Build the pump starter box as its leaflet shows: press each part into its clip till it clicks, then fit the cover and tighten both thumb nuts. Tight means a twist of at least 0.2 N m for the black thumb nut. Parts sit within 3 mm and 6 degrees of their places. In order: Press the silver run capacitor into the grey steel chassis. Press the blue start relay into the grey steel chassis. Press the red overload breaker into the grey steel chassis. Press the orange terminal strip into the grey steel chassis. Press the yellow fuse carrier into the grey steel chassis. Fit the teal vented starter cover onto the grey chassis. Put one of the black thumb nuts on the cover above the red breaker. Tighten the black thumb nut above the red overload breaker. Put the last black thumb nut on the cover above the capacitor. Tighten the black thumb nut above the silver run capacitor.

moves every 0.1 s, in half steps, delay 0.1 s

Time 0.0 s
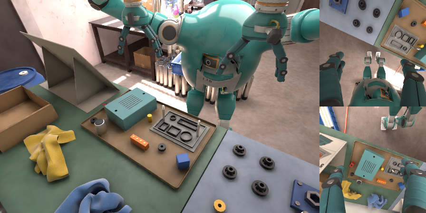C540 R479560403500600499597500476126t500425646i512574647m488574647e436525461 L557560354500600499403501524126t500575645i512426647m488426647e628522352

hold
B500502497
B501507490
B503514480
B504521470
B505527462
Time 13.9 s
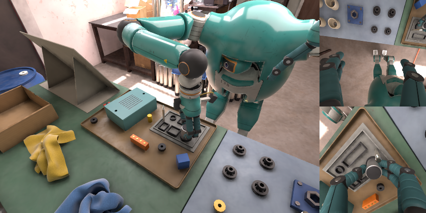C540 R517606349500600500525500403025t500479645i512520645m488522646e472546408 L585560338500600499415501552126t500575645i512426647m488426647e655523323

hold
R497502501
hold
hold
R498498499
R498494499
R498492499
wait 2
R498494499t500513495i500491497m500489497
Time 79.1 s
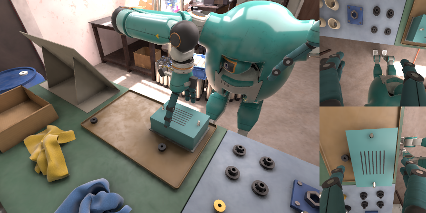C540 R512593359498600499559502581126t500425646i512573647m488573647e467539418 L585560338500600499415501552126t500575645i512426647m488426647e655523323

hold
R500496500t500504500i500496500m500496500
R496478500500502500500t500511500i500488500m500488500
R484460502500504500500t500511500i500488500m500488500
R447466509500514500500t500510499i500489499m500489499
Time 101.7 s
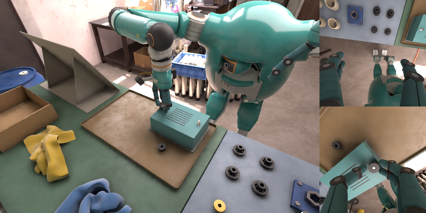C540 R498596368500600500467500594025t500479644i512521646m488521646e460541432 L585560338500600499415501552126t500575645i512426647m488426647e655523323

Rt500508498i500493498m500492498
Rt500522491i500483494m500482494
Rt500501500i500499500m500498500
Rt500510497i500492498m500491497
Rt500519492i500485495m500484494
R500500500500508500500t500523489i500482493m500481492
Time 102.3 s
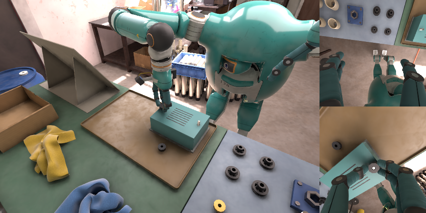C540 R498596368500600500467500594018t500482644i512517646m488518646e460541432 L585560338500600499415501552126t500575645i512426647m488426647e655523323

R500500500500550500500t500521490i500483494m500482493
R500500500500594500500t500518492i500486495m500484494
R500500500500614500500t500515494i500489496m500486495e501490503
R500500500500618500500t500514494
R500500500500618500500m500487495
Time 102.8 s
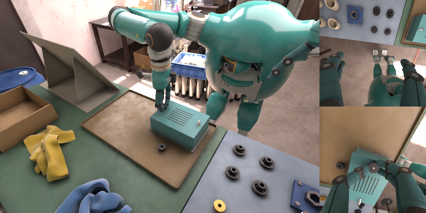C540 R498596368500600501544500590017t500483644i512516646m488517646e460540433 L585560338500600499415501552126t500575645i512426647m488426647e655523323

R500500500500620500500t500514495i500490497m500487496e501492503
R500500500499618502500
R503500499499620502500e502490501
R501500498500620500500t500512495i500491497m500489496
R501500498500618500500t500511496m500490497e504486502
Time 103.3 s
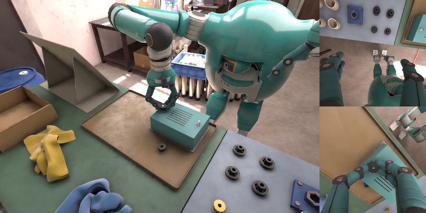C540 R498596369500600500600500499017t500482645i512517646m488517646e460538434 L585560338500600499415501552126t500575645i512426647m488426647e655523324

R501500498499620502500t500510496i500493498m500492497
R501500498499620502500i500494498
R501502498498620499500t500509496m500493497e500492504
R501502498498618499500t500509497m500493498
R499500497500620500500t500510496
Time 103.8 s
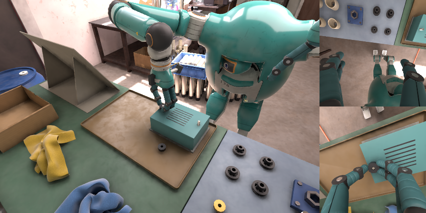C540 R498596369501600500543499410018t500481645i512516646m488517646e461535434 L585559338500600499415501552126t500575645i512426647m488426647e655523323

R499500497500620500500t500513495i500493497m500491497e505486498
R499500497499620502500i500493498
R499500497499620502500
R499500497500618500500e505488498
R499500497500618500500
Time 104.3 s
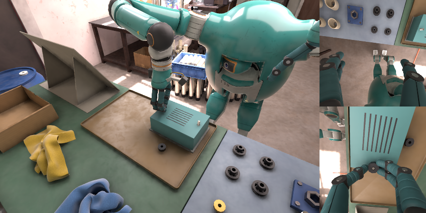C540 R498596369500600500438500421018t500482645i512516646m488517646e462532434 L585560338500600500415501552126t500575645i512426647m488426647e655523323

R499500497499620502500
R499502497499620502500
R498500499500620500500e504488500
R498500499500620500500t500512496i500494498m500492497
R498500499500618500500
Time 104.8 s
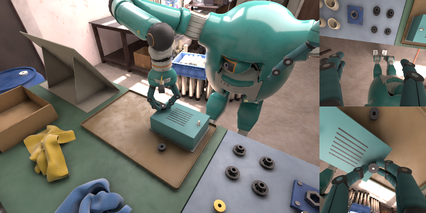C540 R498596369500600500401500511018t500482645i512516646m488517646e463530434 L585560338500600500415501552126t500575645i512426647m488426647e655523323

R498500499500610500500e505488498
R498500499500570500500
R500502500500526500500t500510496i500495498
Rt500508497i500496499m500493498
Rt500506498i500498499m500495499
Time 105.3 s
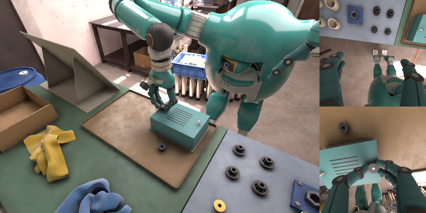C540 R498596368500600500427500568018t500482645i512516646m488518646e463528434 L585560338500600499415501552126t500575645i512426647m488426647e655523323

Rt500505498m500496499
R500500500502498501500t500502500i500499500m500498500
R500500500502496501500t500499500i500501500m500501500
R500500500500494500500t500498500i500502500m500502500
R500502500498484499500t500497500i500503500m500503500
R500502500500446500500t500496500i500504500m500504500
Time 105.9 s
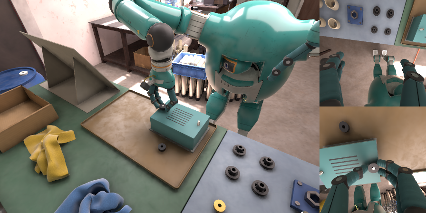C540 R498596368500600501425499566021t500480645i512518646m488519647e463528433 L585560338500600500415501552126t500575645i512426647m488426647e655523323

R499500502500406500500t500493500i500507500m500506500
R499500502500386500500e497508503
R499500502500382500500i500505500m500504500
R502500501500382500500
R500500500501382498500e497506501
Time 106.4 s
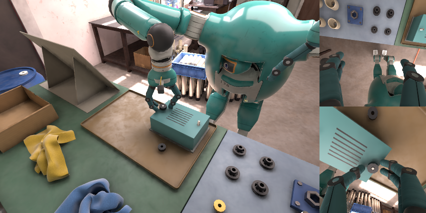C540 R498596369499600500401499490035t500473645i512525646m488525647e463530434 L585560338500600500415501552126t500575645i512426647m488426647e655523323

R500500500501382498500
R500498500500382500500
R499500502500382500500
R497500501500382500500e497508501
R498500499501384498500
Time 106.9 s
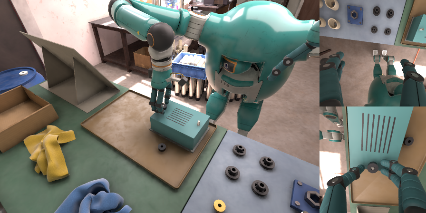C540 R498596369500600500475500403037t500472645i512526646m488526647e461534434 L585560338500600499415501552126t500575645i512426647m488426647e655523323

R498500499501382498500
R498502499500382500500e499508497
R498500499500382500500
R500500500500382500500
R501500498500380500500e499506497
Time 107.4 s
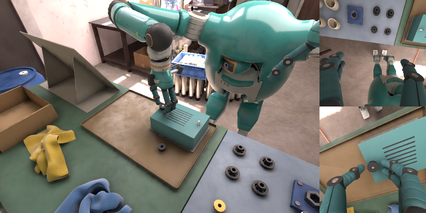C540 R498596369500600500575500433037t500472645i512526646m488526647e461537434 L585560338500600499415501552126t500575645i512426647m488426647e655523323

R501500498500382500500
R501500498501382498500
R500502500501382498500e498508499
R501500498500382500500
R501500498500382500500
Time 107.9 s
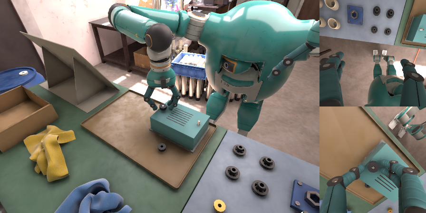C540 R498596368501600500593499537037t500472645i512526646m488526647e460539433 L585560338500600500415501552126t500575645i512426647m488426647e655523323

R501500498500382500500e500508496
R500500500500382500500
R502500501500382500500
R502500501500382500500e497508501
R502500501500392500500
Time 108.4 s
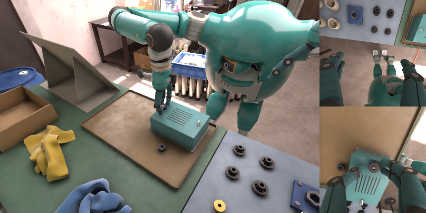C540 R498596368500600501519500598037t500472645i512526646m488526647e460541432 L585560338500600499415501552126t500575645i512426647m488426647e655523323

R500498500500432500500
R500500500500474500500
hold
hold
Rt500504500i500496500m500495500
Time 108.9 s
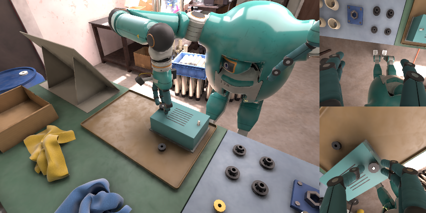C540 R498596368499600500467500594037t500472645i512526646m488526647e460542432 L585560338500600499415501552126t500575645i512426647m488426647e655523323

Rt500509500i500491500m500494500
Rt500504500i500496500
Rt500504500i500496500m500494500
Rt500503499m500497499
Rt500514495i500490497m500489496
Rt500503499i500498499m500497499
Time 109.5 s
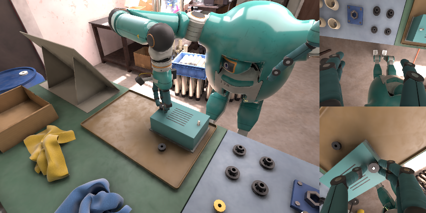C540 R498596368499600500467500594022t500480645i512520646m488519647e460542432 L585560338500600500415501552126t500575645i512426647m488426647e655523323

Rt500511496i500491497m500489497
Rt500518492i500486495m500484494
Rm500483494
R500500500500508500500t500518492i500486495
R500500500500550500500t500517493i500488496e501490503
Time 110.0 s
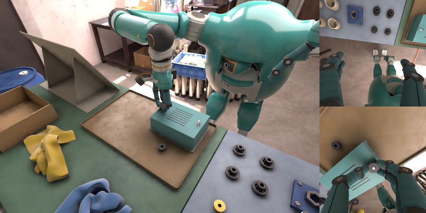C540 R498596368499600500467500594016t500483644i512516645m488516646e460542432 L585560338500600500415501552126t500575645i512426647m488426647e655523323

R498500499500594500500t500516493m500486495
R498500499500614500500t500515494i500489496
R498500499500620500500m500487495e500490504
R500500500500620500500t500514495i500490497
R500500500499620502500t500513495m500488496
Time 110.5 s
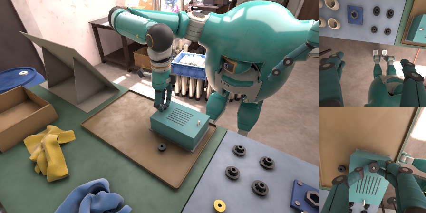C540 R498596368500600501545499589016t500483644i512516645m488516646e460540433 L585560338500600499415501552126t500575645i512426647m488426647e655523323

R500500500499618502500i500491497e502492501
R500500500500620500500t500512495i500492497m500489496
R500500500500620500500t500511496m500490497e503486503
R501500498500620500500t500510496i500493498m500491497
R503500499499618502500
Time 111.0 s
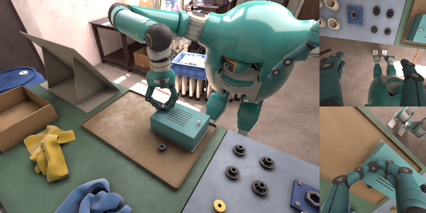C540 R498596369500600501600500499016t500483644i512517646m488516646e461537434 L585560338500600499415501552126t500575645i512426647m488426647e655524323

R501500498499618502500t500509496i500494498
R501500498500620500500m500492497e501490503
R501500498500620500500
R501500498499620502500
R501500498499620502500t500512496i500494498m500492497e504486500
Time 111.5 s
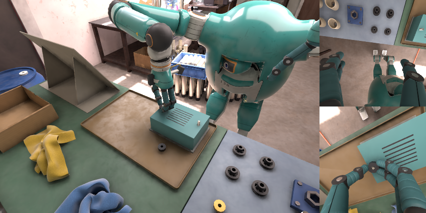C540 R498596369500600500543500410017t500482644i512516646m488515646e461535434 L585559338500600499415501552126t500575645i512426647m488426647e655523323

R501500498497620501500t500513495i500493498m500491497
R501500498498618499500t500514495m500490497
R501500498500620500500e503492499
R499500497500620500500t500513495
R499500497499620502500t500511496i500494498m500491497e505486498
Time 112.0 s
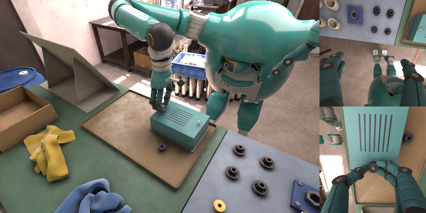C540 R498596369500600500438500421016t500482645i512516646m488516646e462533434 L585560338500600499415501552126t500575645i512426647m488426647e655523323

R499500497499620502500t500510496i500495498m500492497
R499502497500618500500i500496499
R499502497500620500500t500509497m500493498e505488498
R499500497500620500500
R499500497500610500500
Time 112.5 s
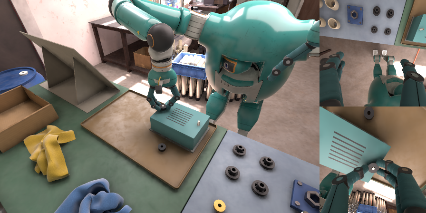C540 R498596369500600500402500521017t500482645i512516646m488516646e463530434 L585560338500600499415501552126t500575645i512426647m488426647e655523323

R498502499500570500500
Rt500507498i500496499
Ri500497499m500493498
Rt500506498m500494498
Rt500505498i500498499m500496498
Rt500502500i500499500m500498500
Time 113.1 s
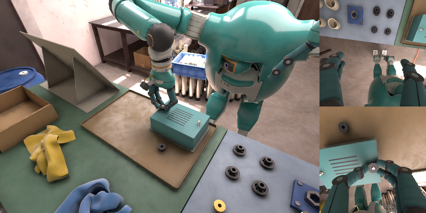C540 R498596368500600500426500568017t500482645i512517646m488516647e463529434 L585560338500600499415501552126t500575645i512426647m488426647e655523323

R500502500500496500500t500499500i500501500m500501500
R500500500500494500500t500498500i500502500m500502500
R500502500500484500500t500497500i500503500m500503500
R500502500500448500500t500496500i500505500m500504500e500500500
R500500500500412500500t500493500i500507500m500510500
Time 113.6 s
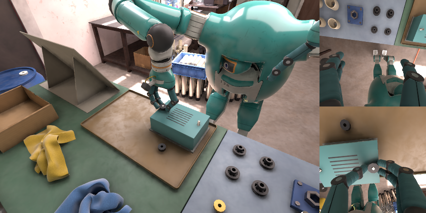C540 R498597368500600500415500552024t500479645i512520646m488520647e463529434 L585560338500600500415501552126t500575645i512426647m488426647e655523323

R500498500500394500500i500506500m500507500
R499500502500390500500e497508501
R499500502500390500500
R502500501501390498500
R500500500501390498500i500501500e497506501
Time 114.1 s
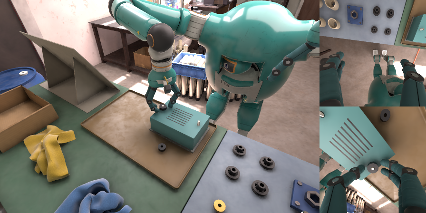C540 R498596369499600500406499465036t500473645i512526646m488526647e462531434 L585560338500600500415501552126t500575645i512426647m488426647e655523323

R500500500500390500500
R499500502500390500500
R499500502500390500500
R498500499500390500500e497506503
R498500499500390500500
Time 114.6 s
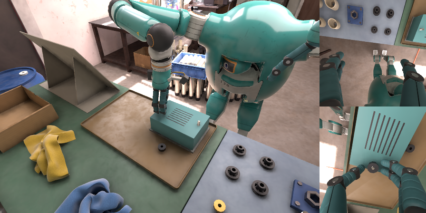C540 R498596369500600499482499402036t500473645i512526646m488526647e461534434 L585560338500600499415501552126t500575645i512426647m488426647e655523323

R498500499501390498500
R498500499501390498500
R498500499500390500500e498506499
R500500500500390500500
R501500498500388500500
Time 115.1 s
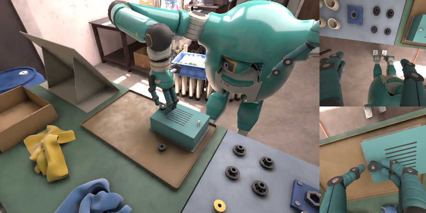C540 R498596369500600500575499434036t500473645i512526646m488526647e461536434 L585560338500600499415501552126t500575645i512426647m488426647e655523323

R501502498500390500500e499508497
R500500500500390500500
R500500500500390500500
R501500498500390500500e499506497
R501500498500398500500
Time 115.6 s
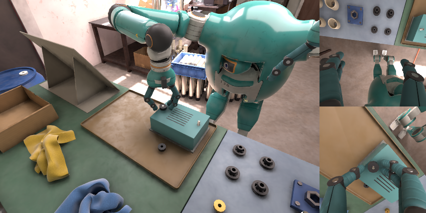C540 R498596369500600500592500540036t500473645i512526646m488526647e460539433 L585560338500600499415501552126t500575645i512426647m488426647e655523323

R501500498500434500500
hold
hold
R500500500500500500500
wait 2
Rt500503500i500496500m500495499
Rt500511500i500489500m500488499
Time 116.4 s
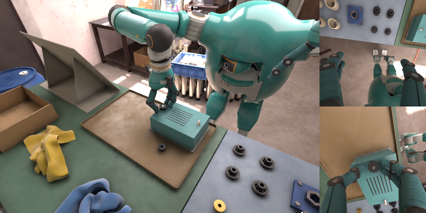C540 R498596368500600500576500564036t500473645i512526646m488526647e460540433 L585560338500600500415501552126t500575645i512426647m488426647e655523323

Ri500489500m500489500
Rt500508498i500494499m500494499
Rt500518492i500486495m500486495
Rt500528484i500477489m500478489
R500498500500508500500t500529484i500476489m500477490
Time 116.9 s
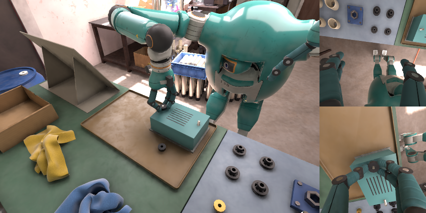C540 R498597368500600500576500564018t500483644i512519646m488516646e460540433 L585560338500600500415501552126t500575645i512426647m488426647e655523323

R499498502500548500500t500523489i500480492m500483493
R499498502500590500500t500520490i500482493m500485494e504486502
R499498502500610500500
R501498503499612502500t500522489i500481492m500484493
R501498503499614502500
